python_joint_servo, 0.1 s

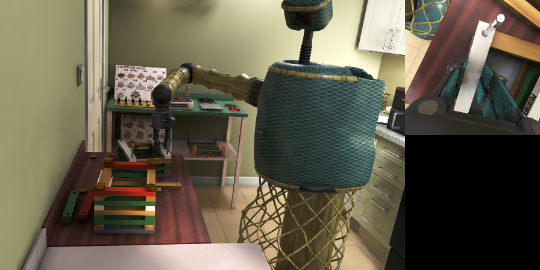R joints 99 72 77 133 94 76 -32, 528 -268 105, 0 17 -98, 100 2 0, 27. Torso joints 670. Base. Camera 990 1165 626, -40 -87 -29, -92 39 9
arm.servo_j([1.719, 1.261, 1.344, 2.322, 1.634, 1.328, -0.551])
arm.gripper.move(0.027)
torso.move(0.670)
base.move(0.000, 0.000, 0.000)

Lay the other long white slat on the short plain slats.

arm.servo_j([1.721, 1.262, 1.344, 2.321, 1.636, 1.328, -0.554])
arm.gripper.move(0.039)
